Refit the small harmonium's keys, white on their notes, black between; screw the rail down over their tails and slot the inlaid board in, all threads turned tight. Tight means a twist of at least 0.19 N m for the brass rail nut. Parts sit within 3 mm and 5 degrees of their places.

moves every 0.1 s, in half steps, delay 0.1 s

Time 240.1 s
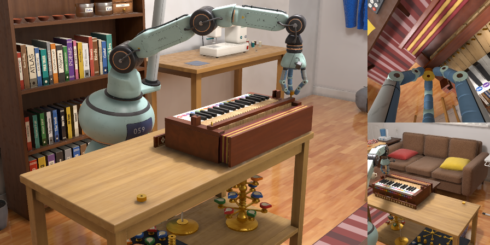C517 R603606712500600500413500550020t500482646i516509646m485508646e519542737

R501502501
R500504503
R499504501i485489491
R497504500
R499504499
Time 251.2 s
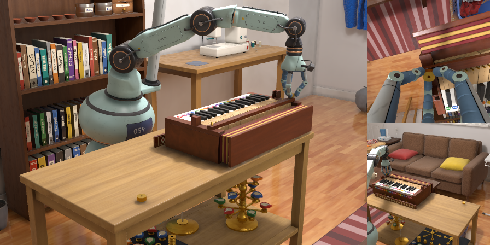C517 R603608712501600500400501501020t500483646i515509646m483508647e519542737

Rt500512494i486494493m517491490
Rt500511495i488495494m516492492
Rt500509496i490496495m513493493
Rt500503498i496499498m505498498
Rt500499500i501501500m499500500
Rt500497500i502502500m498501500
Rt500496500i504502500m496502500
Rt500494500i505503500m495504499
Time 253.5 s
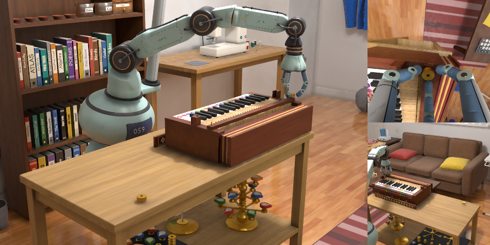C517 R603608711500600500559500419035t500475646i522513646m478513647e519542737

R500500500501380499500
R500500500500380500500
R500500500499382501500
R500500500500382500500
R500500500501380501500
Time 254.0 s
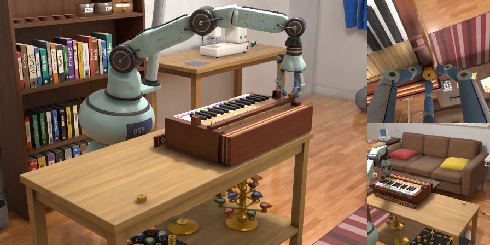C517 R603608711500600500600500507035t500475646i522513646m478513647e519542737

R500500500500380500500
R500502500500382500500
R500500500500382500500
R500500500500382500500
R500500500500382500500
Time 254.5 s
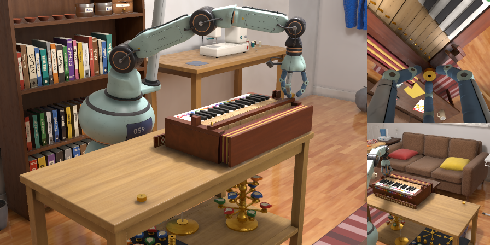C517 R603608712500600500536500593035t500475646i522513646m478513647e519542737

R500500500500380500500
R500500500500382500500
R500500500500382500500
R500500500500390500500
R500500500500432500500
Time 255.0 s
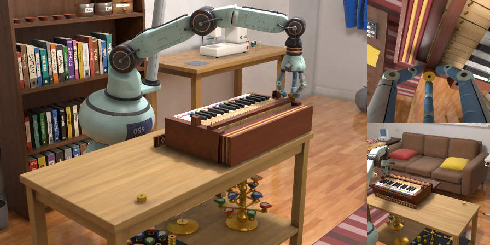C517 R603608711500600500425500566035t500475646i522513646m478513647e519542737

R500500500500474500500
hold
hold
Rt500504500i497498500m504498500
hold
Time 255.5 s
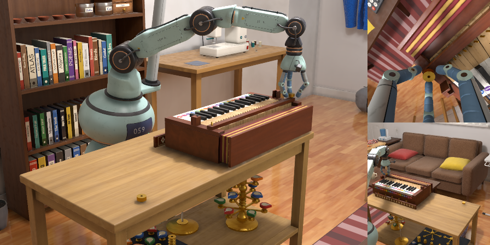C517 R603608711500600500413500549035t500475646i522513646m478513647e519542737

Rt500504500m504497500
Rt500504500i497498500m504497500
Rt500504501i497498501m500500499
Rt500504500i497498500m500500499
Rt500499500i496498500
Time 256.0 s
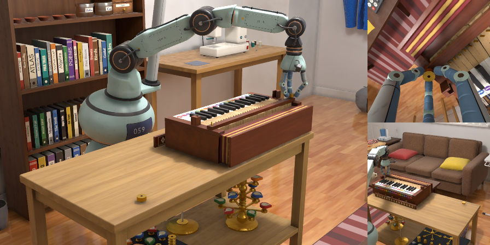C517 R603608712500600500413500549024t500482647i517510647m481511647e519542737

R500500500t500502499i499499499m502499499
Rt500508497i492495496m509495496
Rt500513495i487492493m514492494
R500500500500508500500i486492493m514492494
R500500500500550500500t500511495
R500500500500596500500i486492493m513491493
R500500500500616500500t500512494i485491491m514490492
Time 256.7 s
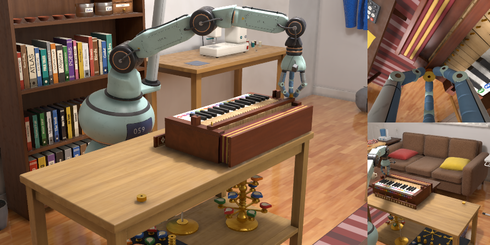C517 R603608712500600500428500570021t500483646i516509646m483511646e519542737

R500500500500618500500t500513493i483490490m516489491
R500500500500618500500t500515493i481490489m517488490
R500498500500620500500
R501498501500620500500
R503498500500620500500
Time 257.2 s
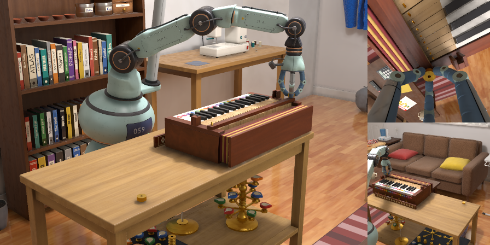C517 R602608712500600500530500595020t500484646i516509646m484511646e519542737

R503498500500620500500
R501500499499618499500
R501500499499620499500
R501498499500622500500t500515492i480492489m515489491
R503498497500620500500
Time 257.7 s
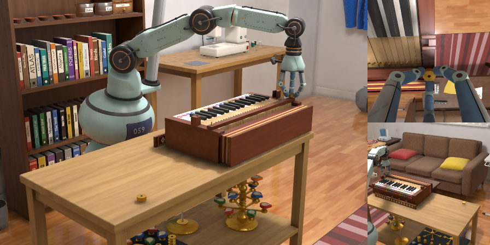C517 R602608712500600500599500513020t500483647i516508646m484511646e519541737

R503498497500618500500
R503498497499620499500
R503498497499620499500
R501498496499620499500
R501498496500620500500
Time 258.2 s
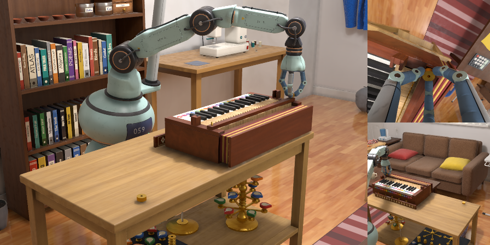C517 R603608712500600500555500417020t500483647i516508646m484510646e519542737

R500498497500620500500
R500498497497620500500
R500498497497620500500
R500498497500620500500
R500498497500620500500
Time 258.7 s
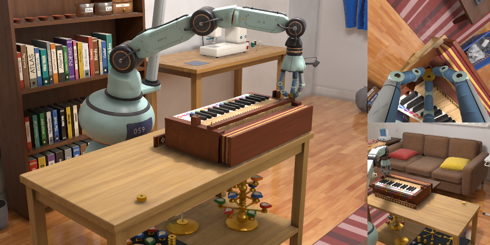C517 R603608712500600500449500414020t500483646i515509646m483510646e519542737

R500498497499620499500
R499498499497620500500
R499498499499610501500
R499498499500570500500
R499498499500526500500t501516492i483491490m517489490
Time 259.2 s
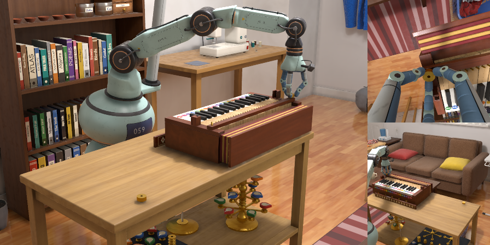C517 R603608712500600500400500501020t500483646i515509646m483510646e520542737

hold
R500498500500500500500
Rt501512494i487493493m513491493
Rt500504498i495497498m505497498
Rt500499500i501500500m499500500
Rt500497500i503502500m498501500
Rt500495500i504502500m496502500
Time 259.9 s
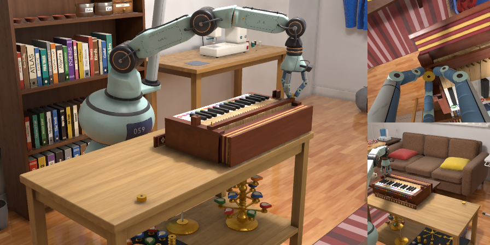C517 R603608712500600500400500506024t500481647i516510646m481511646e519542737

Rt500493500i505503500m495503500
Rt500495500i504502500m497502500
Rm500501500
R500500500500492500500m501500500
R500500500500450500500
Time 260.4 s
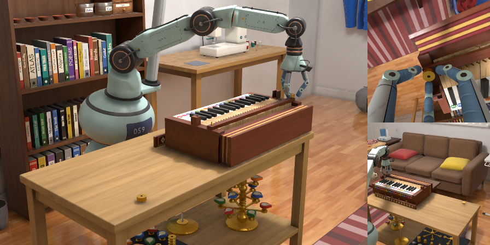C517 R603608712500600500400500506035t500475646i521513646m477513646e519542737

R500500500500406500500
R500500500500386500500
R500500500500382500500
R500500500500380500500
R500500500501380501500
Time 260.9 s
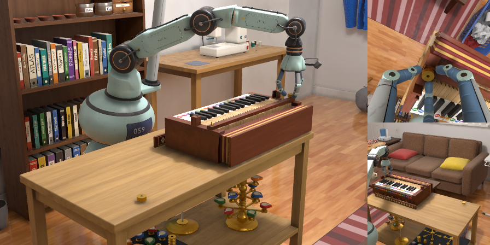C517 R603608712500600500434500425035t500475646i522513646m478513646e519542737

R500500500501378501500
R500502500500380500500
R500500500500382500500
R500498500501382501500
R500500500501380501500
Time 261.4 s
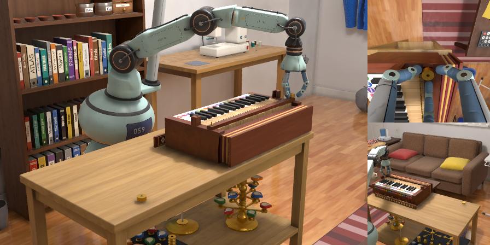C517 R603608712500600499540499408035t500475646i522513646m478513646e519542737

R500502500501380499500
R500500500501380499500
R499500499500382500500
R500500500499382501500
R500500500500380500500
